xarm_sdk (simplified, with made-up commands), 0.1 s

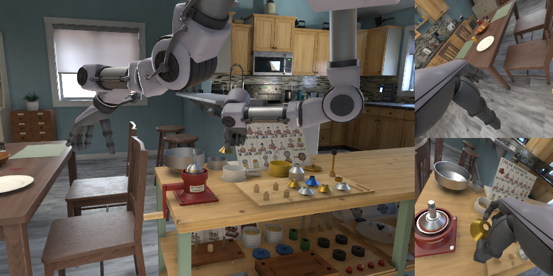R 376 -393 987, 13 5 -99, 25 -97 -2, 29, tips 15 16 109, 24 76 110, 5 44 67, -12 41 60, -27 38 55. L 641 -27 1046, 0 0 -100, -100 0 0, 96, tips 15 12 123, 26 -105 124, 5 -106 125, -16 -106 122, -40 -102 103. Base. Camera -34 564 1241, 45 -87 -19, -89 -46 0
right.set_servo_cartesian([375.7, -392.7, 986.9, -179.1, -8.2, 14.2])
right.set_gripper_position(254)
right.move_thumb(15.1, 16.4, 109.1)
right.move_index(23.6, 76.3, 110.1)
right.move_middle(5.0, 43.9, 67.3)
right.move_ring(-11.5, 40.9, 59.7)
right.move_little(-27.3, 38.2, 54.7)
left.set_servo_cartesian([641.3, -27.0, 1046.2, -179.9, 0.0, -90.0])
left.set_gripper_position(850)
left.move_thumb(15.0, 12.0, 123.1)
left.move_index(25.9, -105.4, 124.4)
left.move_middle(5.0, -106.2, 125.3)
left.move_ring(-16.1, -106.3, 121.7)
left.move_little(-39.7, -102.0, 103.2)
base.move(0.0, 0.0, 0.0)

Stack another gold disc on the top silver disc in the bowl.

right.set_servo_cartesian([436.5, -375.4, 1003.7, -178.9, -9.9, 14.1])
right.set_gripper_position(126)
right.move_thumb(15.5, 19.5, 108.5)
right.move_index(23.7, 73.5, 109.7)
right.move_middle(5.0, 43.8, 67.6)
right.move_ring(-11.5, 41.0, 59.6)
right.move_little(-27.1, 38.3, 55.1)
left.set_servo_cartesian([641.2, -27.1, 1046.0, -180.0, 0.0, -90.0])
base.move(0.1, -0.1, 0.0)
